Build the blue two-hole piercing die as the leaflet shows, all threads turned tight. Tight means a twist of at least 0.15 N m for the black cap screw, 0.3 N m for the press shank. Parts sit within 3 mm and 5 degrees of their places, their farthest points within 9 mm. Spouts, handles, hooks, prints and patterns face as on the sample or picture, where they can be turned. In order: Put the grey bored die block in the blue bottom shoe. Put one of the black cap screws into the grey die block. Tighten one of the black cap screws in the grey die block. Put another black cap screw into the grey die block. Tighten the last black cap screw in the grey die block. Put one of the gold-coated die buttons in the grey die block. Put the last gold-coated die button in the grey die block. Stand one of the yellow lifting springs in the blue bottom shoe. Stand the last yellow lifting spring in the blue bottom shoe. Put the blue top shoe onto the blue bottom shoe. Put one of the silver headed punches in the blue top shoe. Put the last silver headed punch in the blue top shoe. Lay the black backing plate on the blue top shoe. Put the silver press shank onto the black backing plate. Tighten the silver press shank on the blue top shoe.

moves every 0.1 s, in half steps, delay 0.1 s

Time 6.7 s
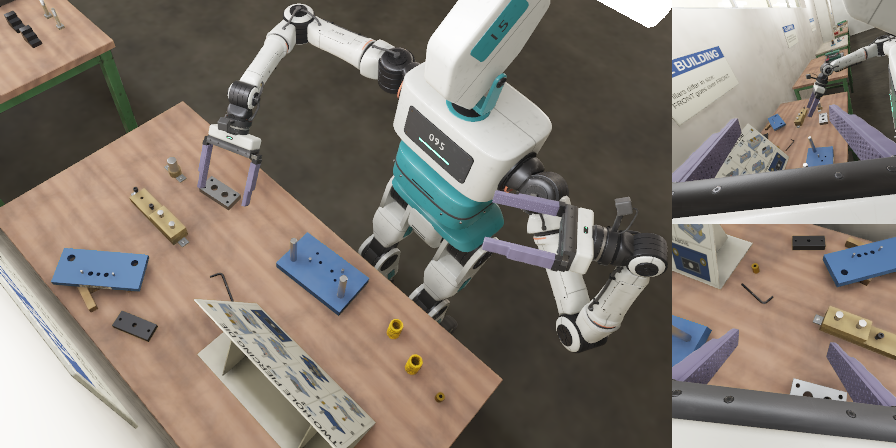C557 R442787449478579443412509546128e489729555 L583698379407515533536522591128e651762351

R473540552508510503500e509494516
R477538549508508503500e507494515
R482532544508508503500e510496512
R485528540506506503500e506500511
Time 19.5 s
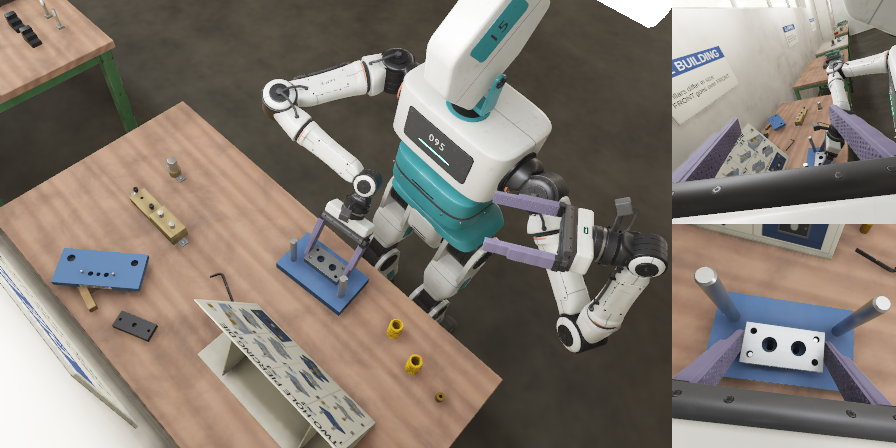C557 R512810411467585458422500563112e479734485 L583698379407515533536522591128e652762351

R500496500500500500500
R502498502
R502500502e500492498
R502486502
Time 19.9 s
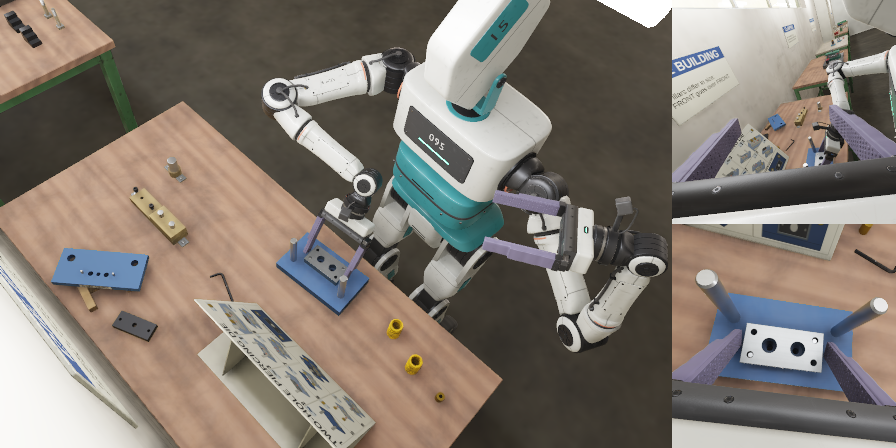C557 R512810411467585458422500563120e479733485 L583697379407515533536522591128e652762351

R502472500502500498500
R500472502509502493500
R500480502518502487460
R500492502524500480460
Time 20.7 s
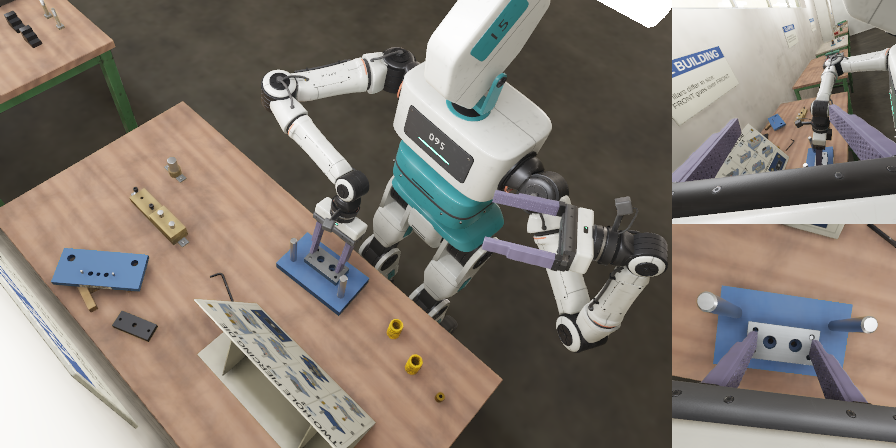C557 R513805412485597482423500563065e479726484 L583698379407515533536522591128e651762351

R503502505524500480460
R501502504519500485461
R502504502514500490500
R502510500507500495500
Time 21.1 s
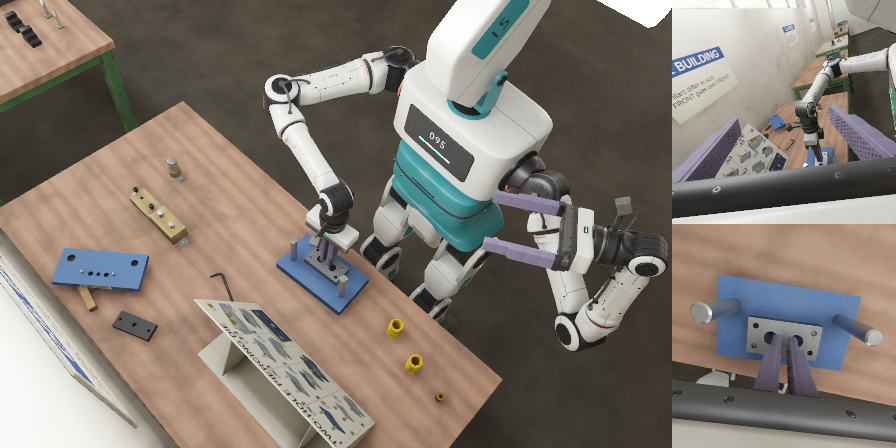C557 R513805412499600498422500563000e481726480 L583698379407515533536522591128e651762352

R502518500
R500522500
R498522500
R500524500
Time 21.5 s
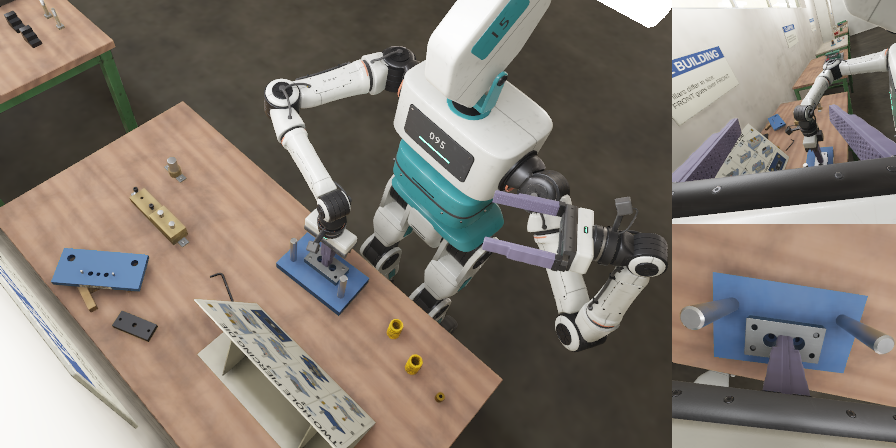C557 R513808412500600500422500563000e481728479 L583698379407515533536522591128e651762352

R500530500
R500536500
R500542500
hold
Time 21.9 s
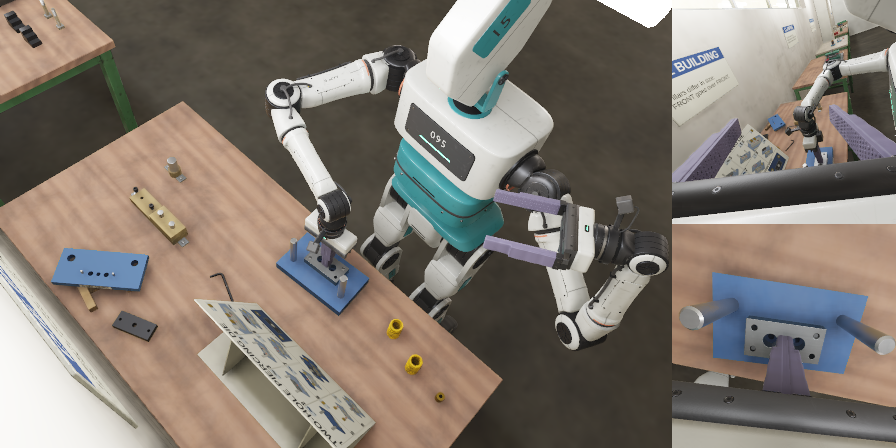C557 R513809412500600500422500563000e481729479 L583697380407515533536522591128e651762352

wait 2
R500528500
R498510502
R492478509500496500500
R484448524500492500500
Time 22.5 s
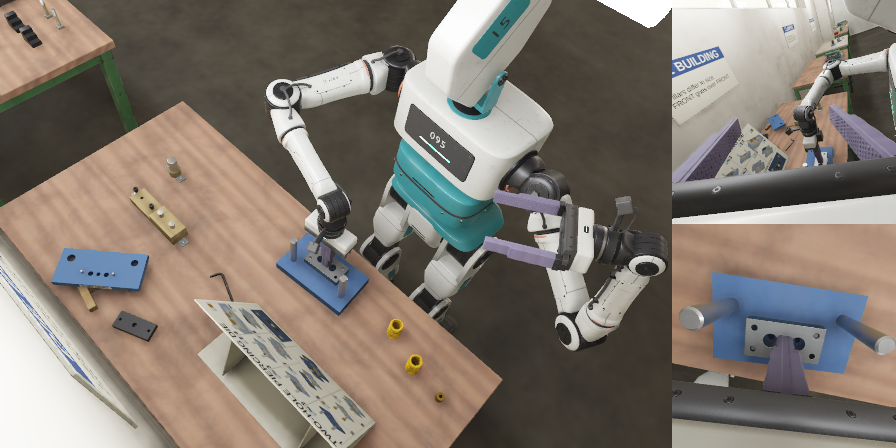C557 R513809412500600500422500563000e481729479 L583698379407515533536522591128e651763352

R467450549498484500500
R449478574500474500535
R439496583500470500500
R439498585500470500500
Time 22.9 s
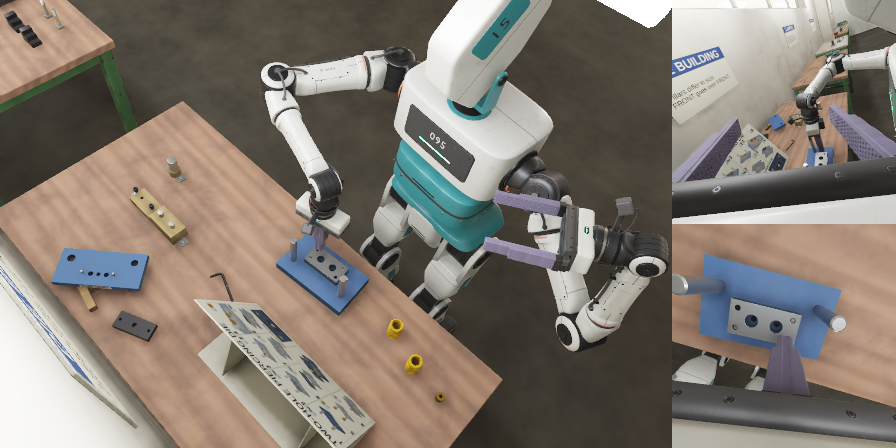C557 R506800422500600500415500553000e477725491 L583697379407515533536522591128e651762352

R441498585502470500500
R441498583502470500500
R441498583502470500500
R441498585500470500500
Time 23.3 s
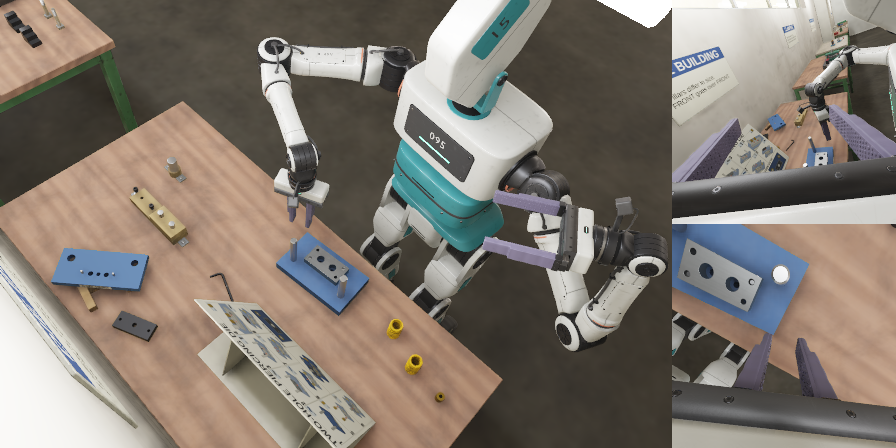C557 R493800441500600499405500532035e475724514 L583697379407515533536522591128e651762352

R443498586500470500500
R443498584502470500500
R441498583502470500500
R439500583502470500500
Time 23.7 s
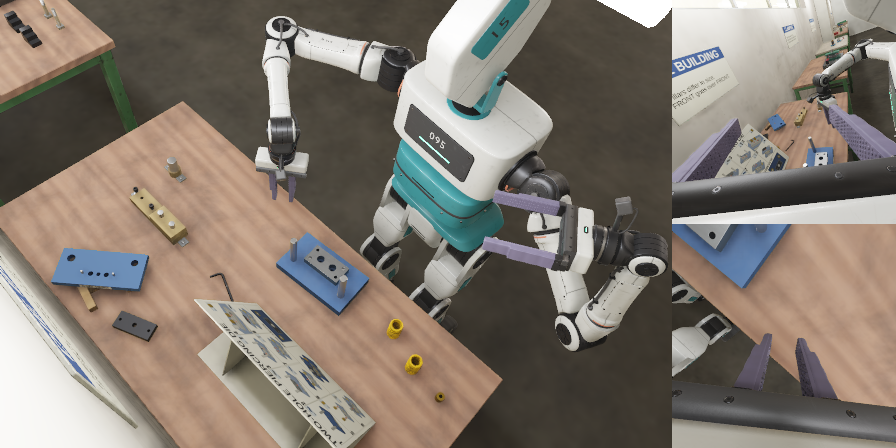C557 R480799460500600499400500510035e479725535 L583697379407515533536522591128e651762352

R441500583502470500500
R441498583502470500500
R441496583500470500500
R441498583500470500500
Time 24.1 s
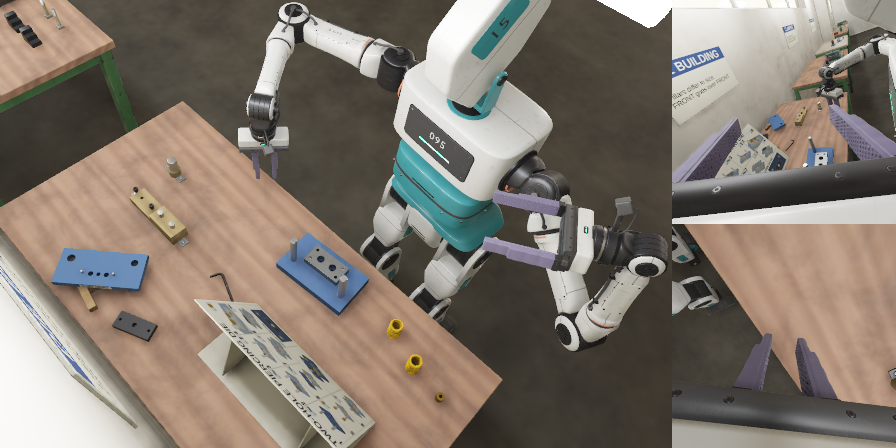C557 R467799478500600500401500487035e486726551 L583697379407515533536522591128e651762352

R441498585502470500500
R441498583502470502500
R441498581500470502500
R446498576500472500500
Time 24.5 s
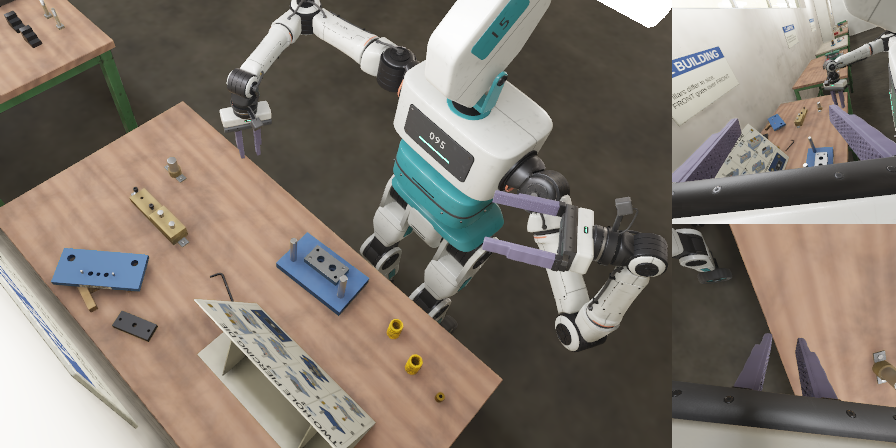C557 R454798497500600500406500465035e494726561 L583698379407515533536522591128e651762352

R460498556502478500500
R476500534502486500500
R489500516
hold
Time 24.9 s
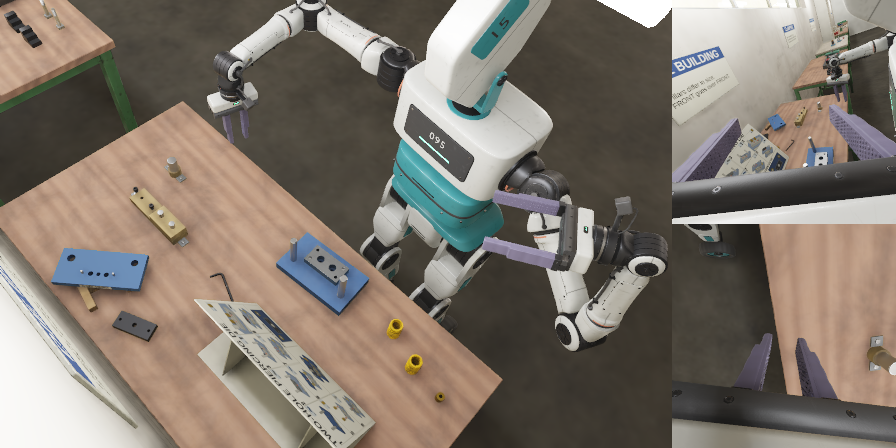C557 R445798510501600500413500450035e497726564 L583698379407515533536522591128e651762352

hold
hold
hold
hold
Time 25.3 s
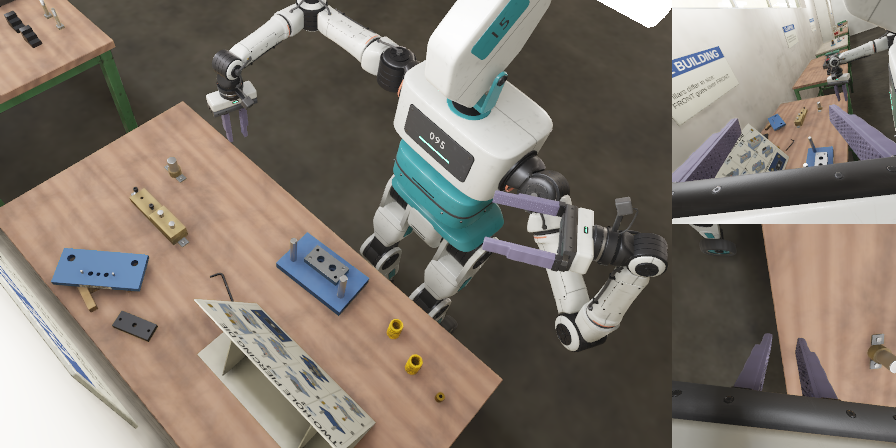C557 R445798510500600500413500450035e497726564 L583698379407515533536522591128e651762352

R500500498
hold
hold
R500502500
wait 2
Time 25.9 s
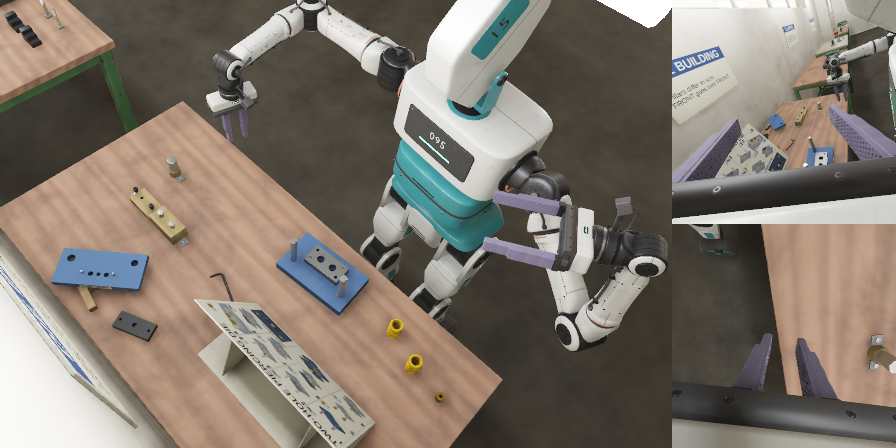C557 R445798510500600500413500450035e497726564 L583698379407515533536522591128e651762352

B500500496
B500500488
B500500478
R500500502 B500500469
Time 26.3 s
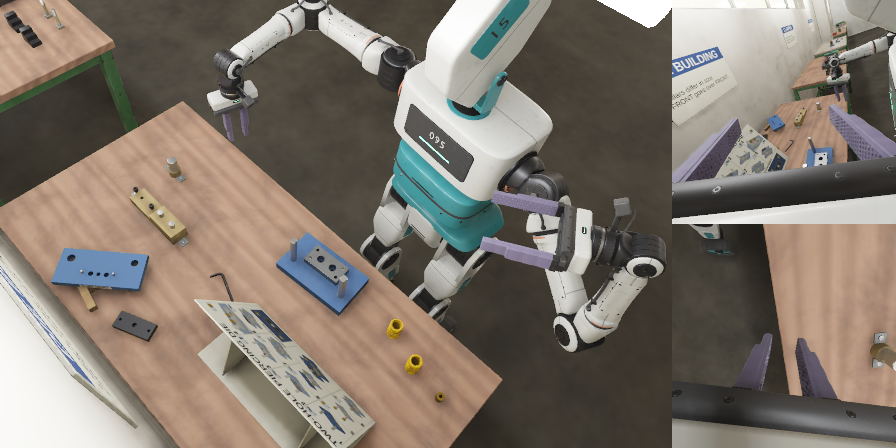C557 R446798513500600500413500451035e498726566 L581698379407515535537522590128e649762351

B500500462
B500500454
L498500500 B500500447
R500500502 L498500502 B500500441
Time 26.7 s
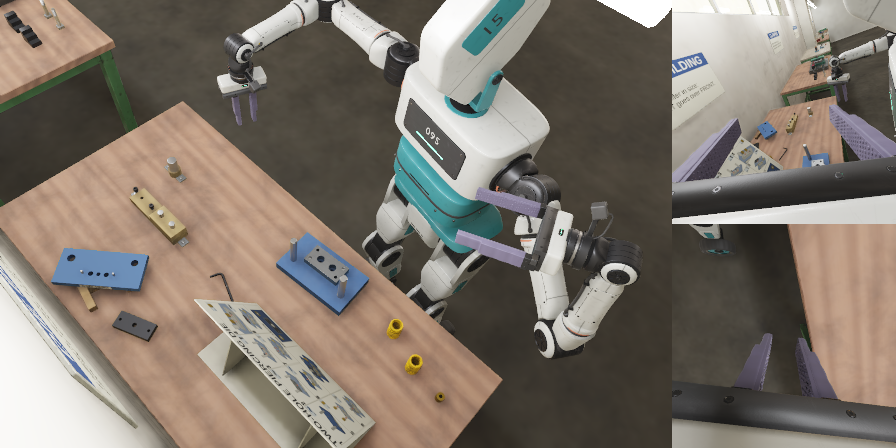C557 R452798530500600500408500462035e510726577 L571698382412515545548522585128e635762346

B500500435
B500500430
B500500426
R502500500 B500500423
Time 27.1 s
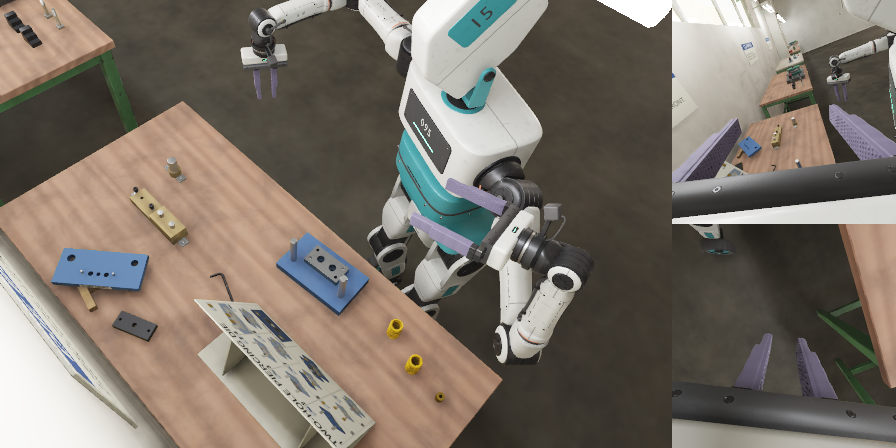C557 R466798558500600500402500481035e533726593 L554698390423515562563522574128e610762342

B500500421
L500500500 B500500419
B500500419
B500500420
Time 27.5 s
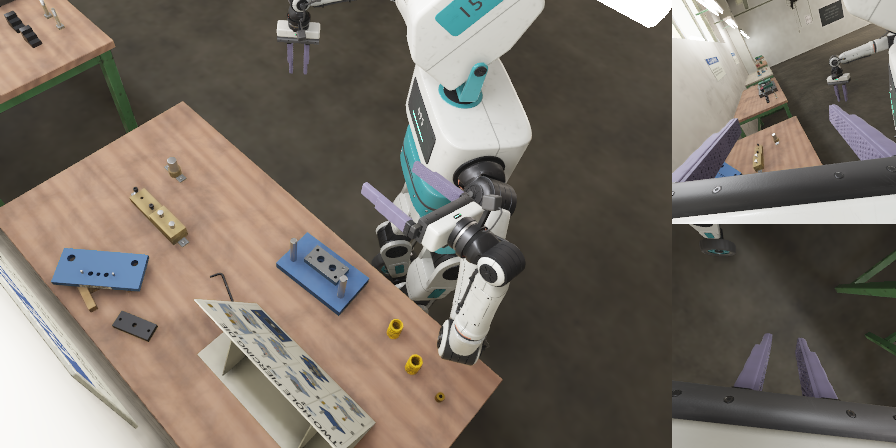C557 R491798588500600500400500505035e564726605 L536698403440515579579522557128e578762343

B500500422
B500500425
B500500429
B500500433
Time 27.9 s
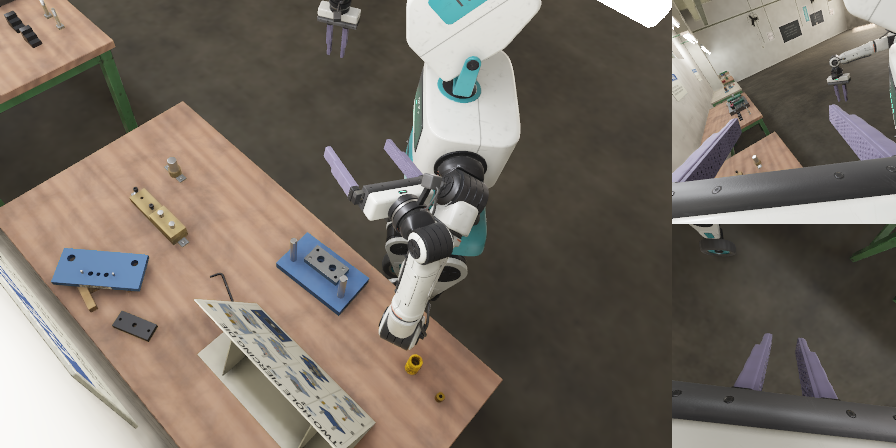C557 R523798611500600500404500529035e597726610 L521698421461515591591522536128e548762352

B500500439
B500500445
R498500500 B500500452
L500500498 B500500459
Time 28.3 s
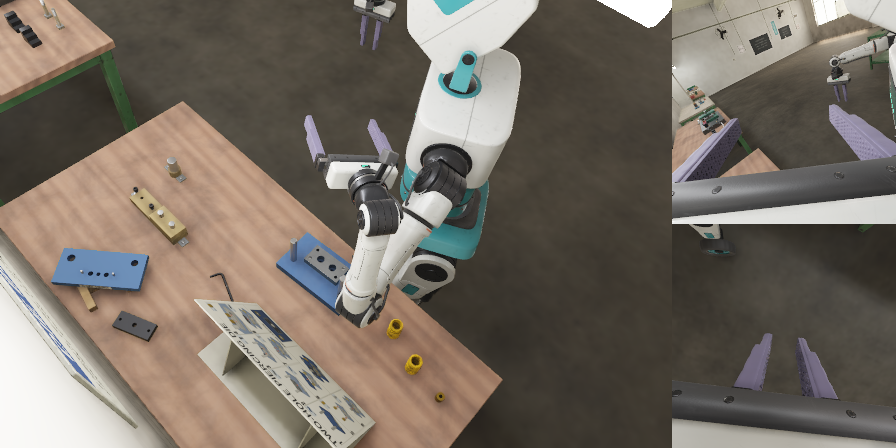C557 R551798623500600500411500546035e624726608 L513698437478515596596522518128e527762364

B500500467
B500500475
R498500500 B500500484
R496500499 L500500498 B500500493
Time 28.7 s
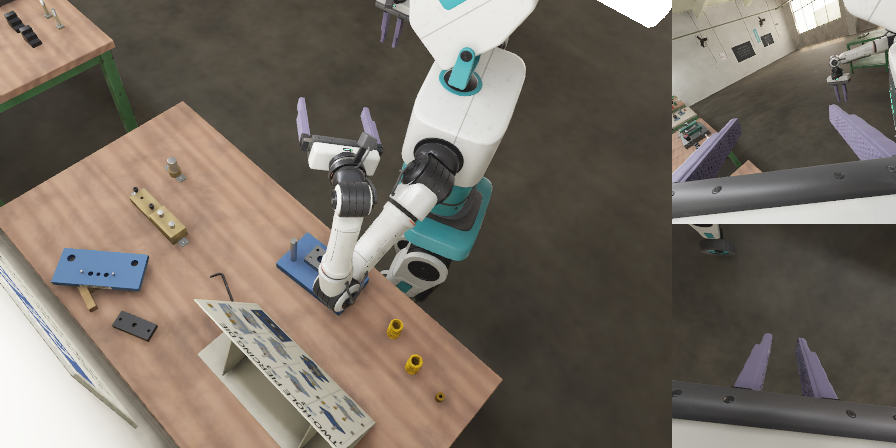C557 R567798628500600500417500556035e638726605 L510698446489515598597522508128e516762373

B505500499
B516500501
B529500500
B541500500
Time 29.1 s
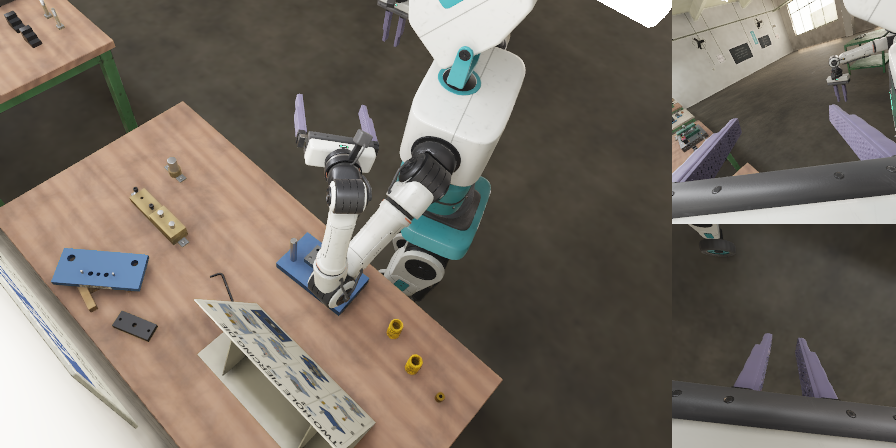C557 R566798629500600500418500557035e637726606 L508697448490515598597522507128e512762375

B550500500
B557500500
B561500500
B562500500
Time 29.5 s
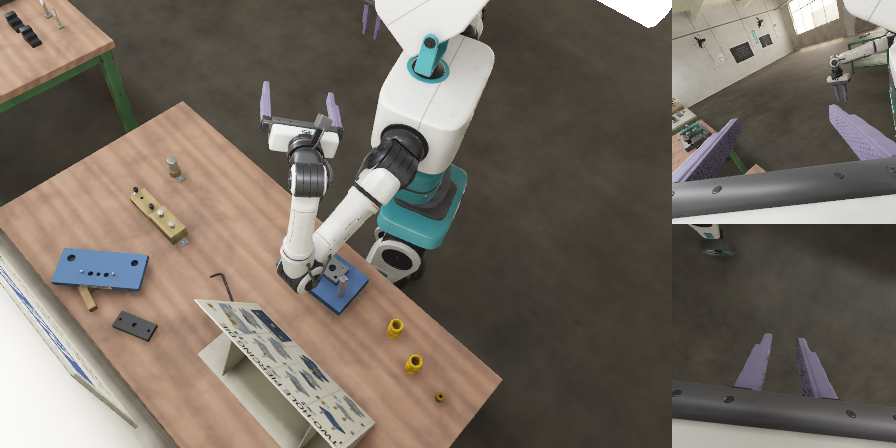C557 R547798638500600500418500557035e618726615 L488697457490515598597522507128e493762384

B560500500
B556500500
B549500500
B539500501
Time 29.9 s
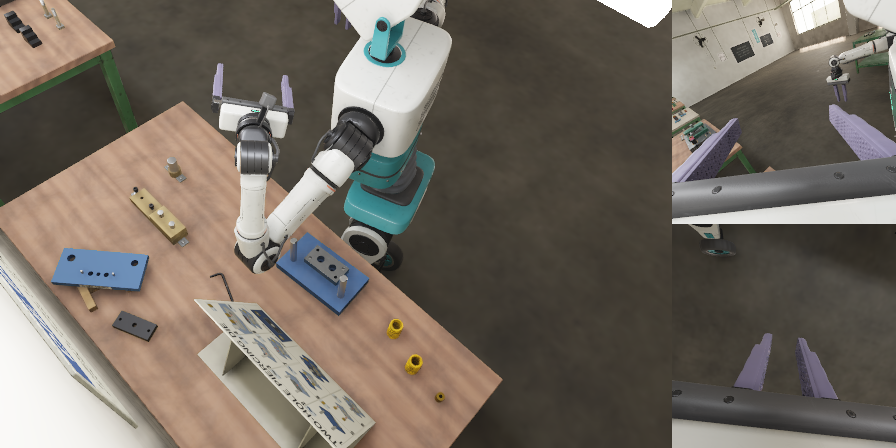C557 R522798649500600500418500557035e593726626 L464698468490515598597522507128e469762395

B528500501
B515500500
B504500501
B499500505
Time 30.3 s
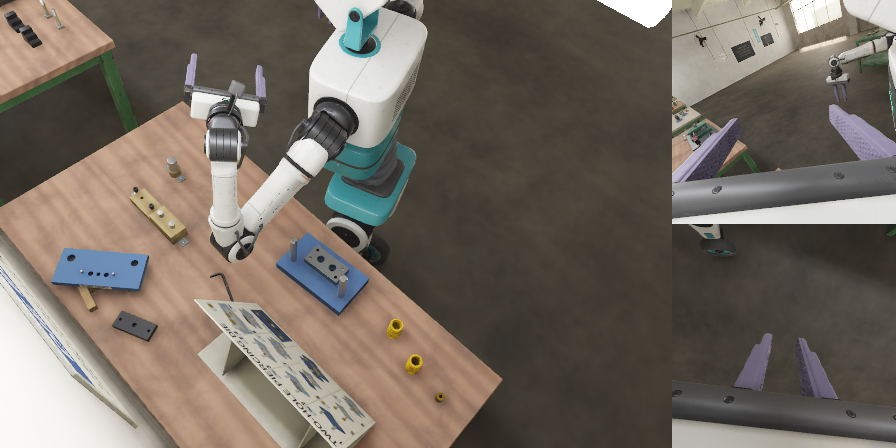C557 R510798655501600499417501556035e581726632 L451698474490515598597522507128e457762401

B499500511
B500500518
B500500525
L500500498 B501500531
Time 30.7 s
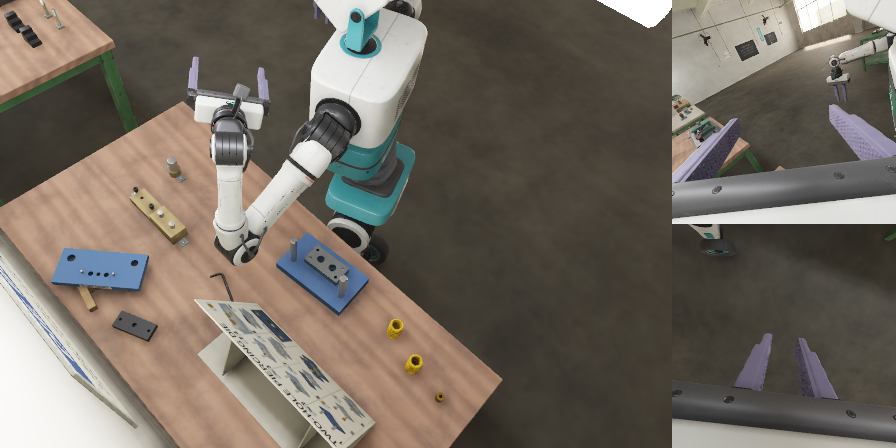C557 R506798654500600500416500554035e577726633 L453698471487515598597522510128e460762398

B501500536
R498500500500498500500 B500500542
B500500548
B500500553
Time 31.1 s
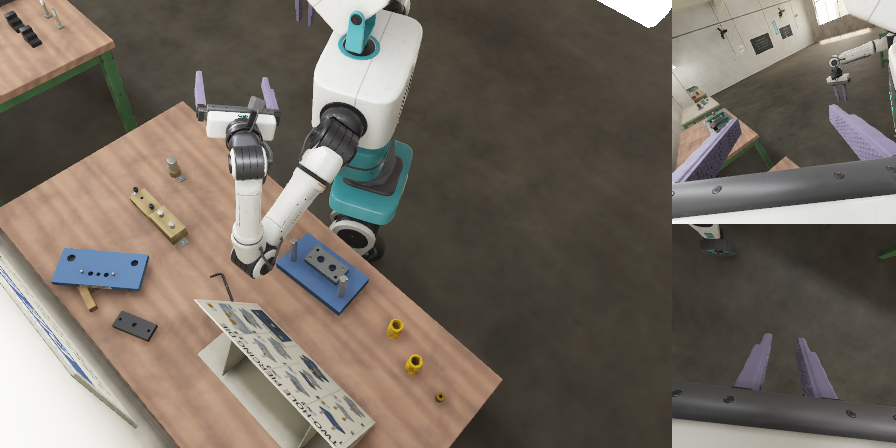C557 R491798649500600500411500546035e562726636 L456698462478515596596522519128e472762389

R498500500 B500500557
B500500562
B500500566
B500500570
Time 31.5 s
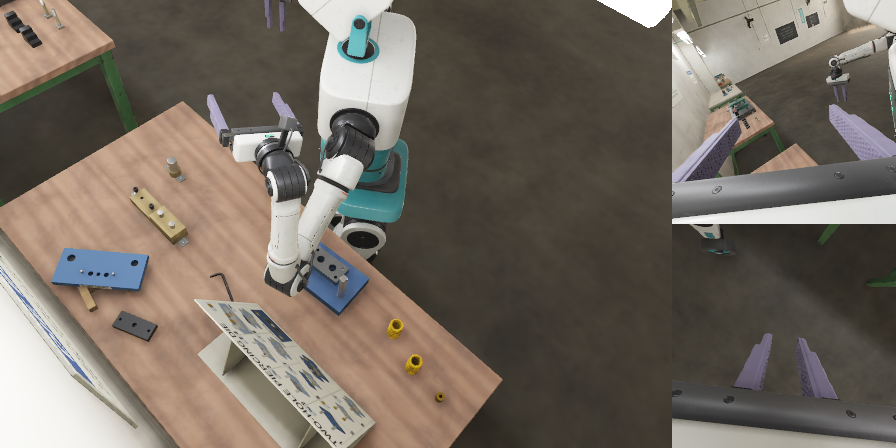C557 R463798637500600500404500527035e537726637 L464698446459515590590522537128e492762379

R500500498 B500500573
B500500576
B500500579
B500500581
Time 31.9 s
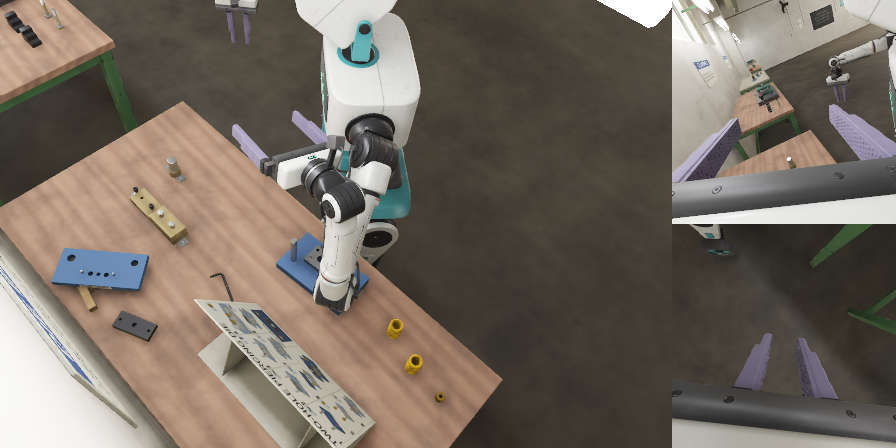C557 R434798615501600500400501505035e507726632 L478698430440515579580522556128e520762370

L502500498 B500500582
B500500583
L500500500 B500500584
B500500584
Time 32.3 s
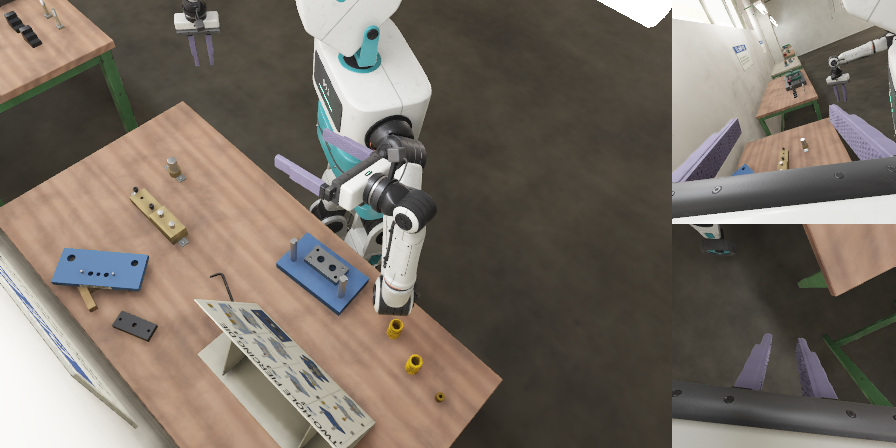C557 R408798584501600500402501480035e474726619 L497698416422515561563522574128e552762369

B500500583
B500500582
B500500580
R500500500500500502500 B500500578
